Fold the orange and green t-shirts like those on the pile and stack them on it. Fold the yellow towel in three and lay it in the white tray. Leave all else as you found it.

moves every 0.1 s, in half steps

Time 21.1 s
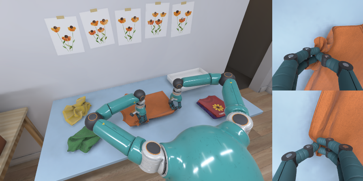C537 R565702453500600500428501570000t500495641i512506644m488505644e639633444 L498695418499600500440499580000t500504641i512497643m488493644e440638371

R496486511500522500500 L492476527500516500500
R496488511500522500500 L490480529500516500500
R497490513500524500500 L489482533500516500500
R495490513500522500500e494490499 L489484533500516500500
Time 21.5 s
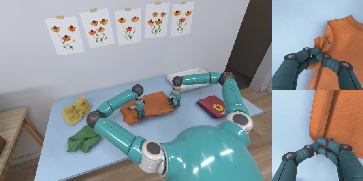C537 R565699456500600499442501581000t500496641i512506644m488505643e638632444 L496690424500600500450500587000t500504641i512497643m488493644e442637374

R495492513500522500500i500481490e494490499 L489486533500516502500
R495494513500522500500e492492500 L490488535500514502500
R497496515500520500500e496500501 L490492535500514500500
R495496515500520500500e496500501 L490494535502516500500
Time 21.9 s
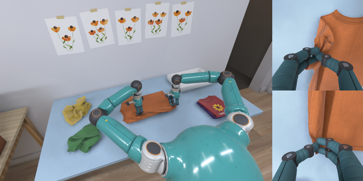C537 R563697459500600499457501590000t500496641i512506644m488505643e636631444 L493687433499600500462500592000t500504641i512497643m488493644e445637377

R495498513500522500500 L488498536502516502500
R495500513500522500500 L488502536500516502500
R495500515500522500500 L490504537500516500500
R495502515500522500500 L490506537502516500500
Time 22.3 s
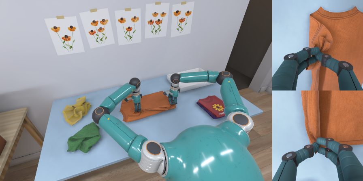C537 R562697462500600499473501596000t500496641i512506644m488504643e635631445 L491688441499600500474500596000t500504641i512497643m488493644e447638381

R497504513500522500500 L488508536502516500500
R497504513500522500500t500522486 L489510533500516500500
R495506513500522502500 L491514533500516500500
R495508513500522502500 L491518531500516502500
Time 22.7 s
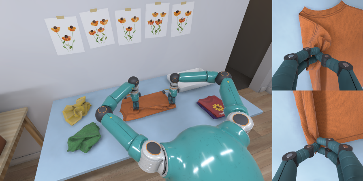C537 R562698465500600499488501599000t500497641i512506644m488505643e633631445 L489690448500600500484500599000t500504641i512497643m488493644e450640385

R497510513500524500500 L490522529500516502500
R498512511500524500500i500480490m500482490 L491526525500516500500
R498514509500524500500 L493528522502516500500
R497514507500524500500e494500501 L494528518502518500500
